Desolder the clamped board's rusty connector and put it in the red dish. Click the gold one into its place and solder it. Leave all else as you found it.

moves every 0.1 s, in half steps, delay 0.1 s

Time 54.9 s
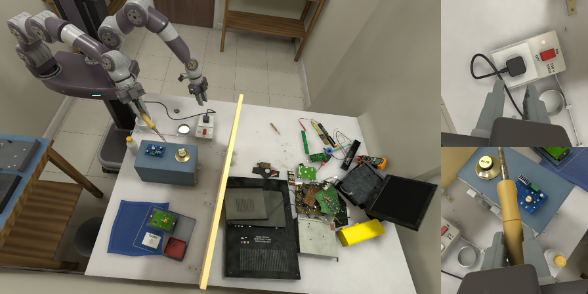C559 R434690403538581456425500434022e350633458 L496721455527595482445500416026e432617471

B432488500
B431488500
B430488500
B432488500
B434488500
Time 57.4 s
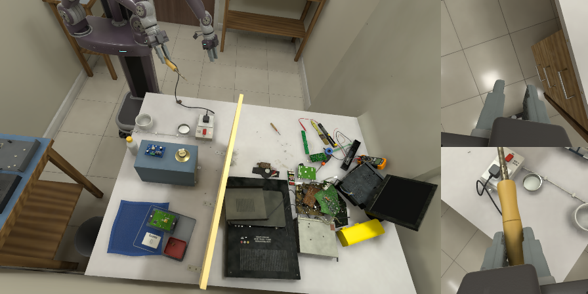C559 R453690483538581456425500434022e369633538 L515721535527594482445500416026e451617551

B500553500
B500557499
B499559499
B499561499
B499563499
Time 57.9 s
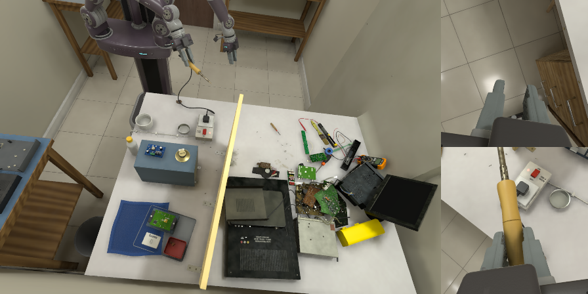C559 R484690481538581456424500434022e400633536 L547721533527595482445500416026e482617549

B500566499
B500566500
B499567500
B499567499
B499567499
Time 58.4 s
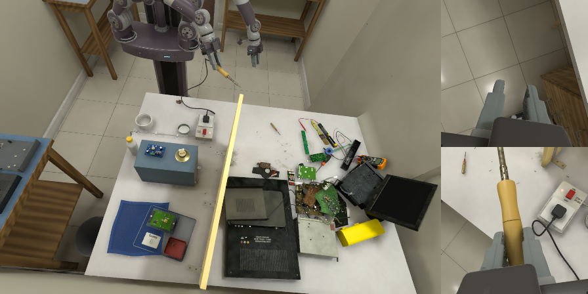C559 R520690478538581456424500435022e436633533 L583721530527594482445500417026e518617547

B499565499
B499565499
B500563499
B500561500
B499558500
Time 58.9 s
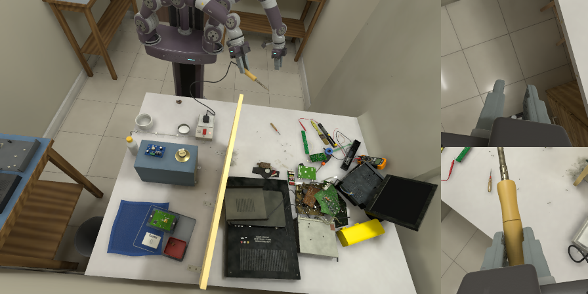C559 R555690475538581456424500435022e470633531 L617721527527595482445500417026e552617544

B499555499
B499551499
B500547500
B500544500
B500539499
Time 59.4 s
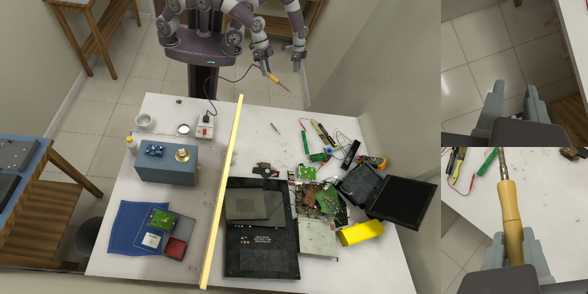C559 R582690473538581456424500435022e497633529 L644721525527594482444500417026e579617542

B499534499
B499530500
B500525500
B500519500
B500513500
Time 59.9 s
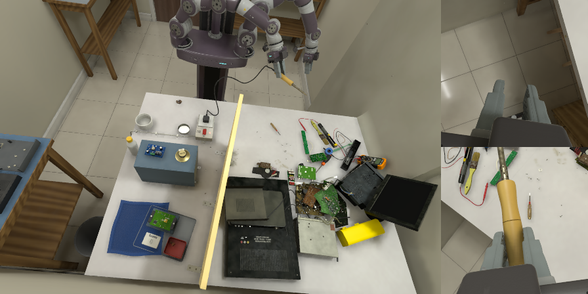C559 R597690472538581456424500435022e513633528 L659721524527595482444500417026e594617541

B500507500
hold
hold
hold
hold
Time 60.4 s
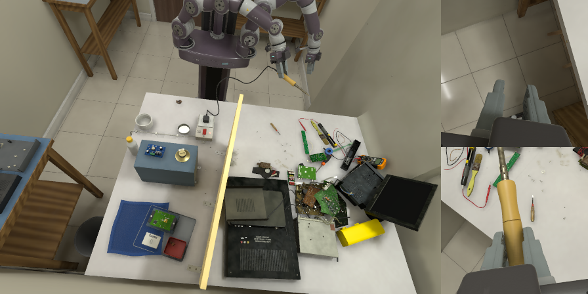C559 R598690472538581456424500435022e514633528 L661721524527594482444500417026e596617540

hold
hold
hold
R472504501
R446512501497502499500
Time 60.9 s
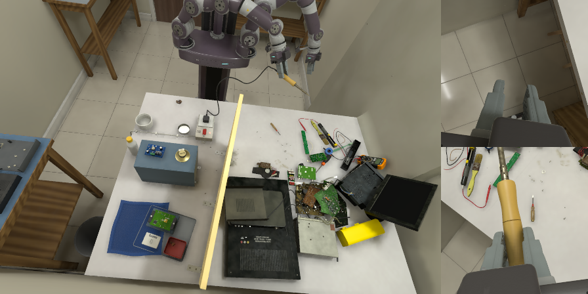C559 R596691472538581456424500435022e513632528 L661721524527595482444500417026e596617540

R420520502496504500500
R400526501496506502500
R392528501496506502500
R392528501494506502500
R392530501494506502500
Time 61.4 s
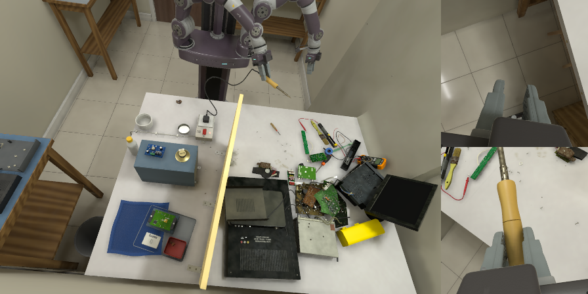C559 R571697472537579450421498438022e495623533 L661721524527595482444500417026e596617540

R392530501494506502500
R392530501494506502500e441490521
R392528501496506502500e448488520
R397528498496506502500e453490518
R403528496494506502500e464488513
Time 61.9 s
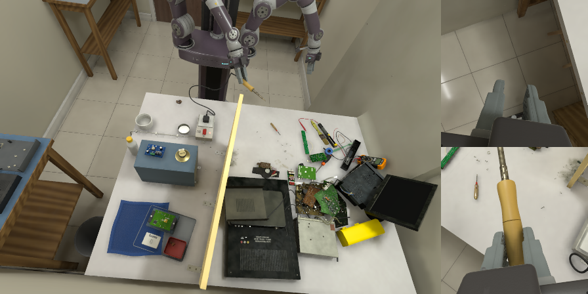C559 R543705472534576445419495442022e480621539 L661721524527595482444500417026e597617540

R410530493494508502500e477486501
R420532486496508502500e488490492
R430536478497508499500e495502483
R450550458499510498500e506528469 Le500498500
R477564436498510496500e519556453 Le500498500
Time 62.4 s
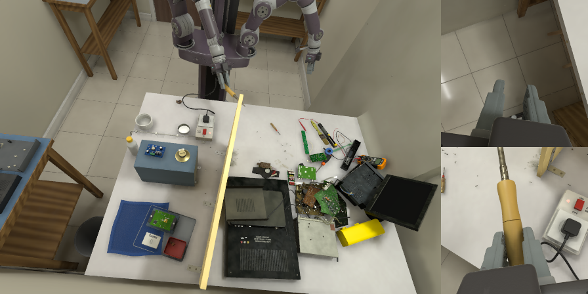C559 R523716466530575441415493448022e476621537 L661721524527594482444500417026e597617540

R511562424500510496500e536562437 Le500498500
R540554422500510496500e554554427
R559548425502510495500
R566544426501508493500
R568540425501508493500
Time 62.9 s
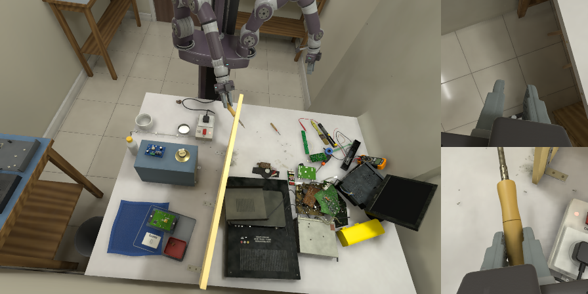C559 R534732446528576441410498455022e490636517 L661721524527594482444500417026e597617540

R571540426501506493500
R573542425501506493500
R573540425502508495500
R573540425502508495500
R569542427499508494500
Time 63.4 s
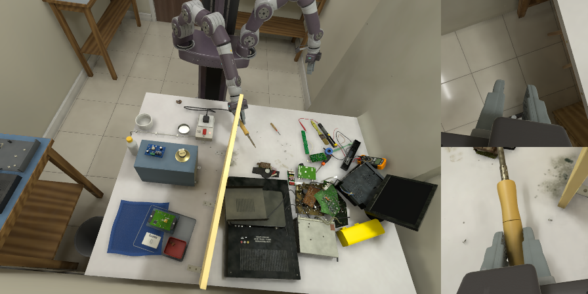C559 R553744426526577442407503462022e507650498 L661721524527594482444500417026e597617540

R563538434499506494500
R559534440500506496500
R551540456500504496500
R542550480
R527548493498500496500
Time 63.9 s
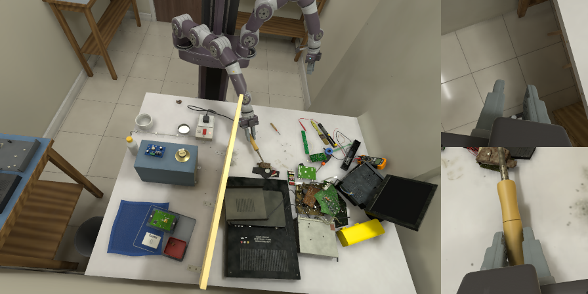C559 R567757414526577441406506467022e515673492 L661721524527594482444500417026e597617540

R515540500
R507524501
R502508504499500498519
R499504503500500500500
hold
